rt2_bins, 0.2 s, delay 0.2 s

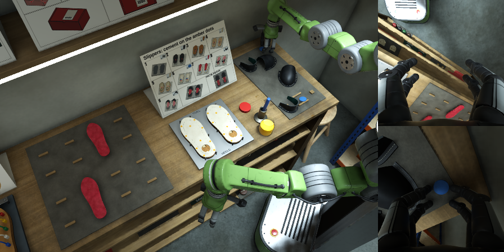R 536 -566 22, 0 0 -100, 44 -90 0, 35, tips 18 -25 147, 18 26 146, -18 25 147, -18 -26 147. L 441 392 182, 0 0 -100, 0 100 0, 95, tips 19 56 147, 18 -55 147, -18 -56 146, -18 56 147. Base. Camera 365 736 1192, 24 -49 -84, -91 -43 0

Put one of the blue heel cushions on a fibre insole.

0 128 128 128 128 128 128 212 128 130 128 128 126 128 128 126 128 128 130 128 128 128 128 128 128 128 60 128 128 128 128 128 128 128 128 128 128 128 128 128 128 128
